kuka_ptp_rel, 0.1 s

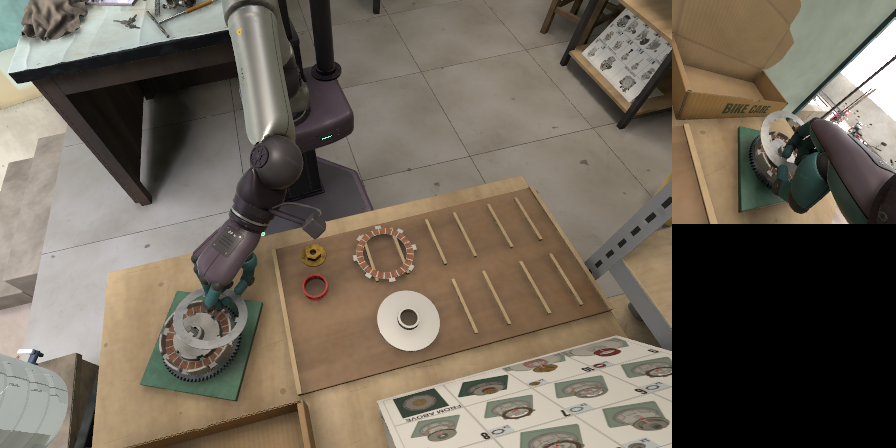R joints 12 23 5 88 -60 46 83, 626 -195 104, 16 -24 -96, 54 -79 28, 3, tips 17 33 107, 18 58 108, 7 44 66, -10 41 59, -22 41 54. Torso joints 475. Camera 911 -68 689, -53 11 -84, 29 95 -6

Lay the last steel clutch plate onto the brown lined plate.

PTP_REL {A1 0.50, A2 0.67, A3 -0.68, A4 0.51, A5 -0.55, A6 -1.48, A7 0.62}
GRIP(0.0)
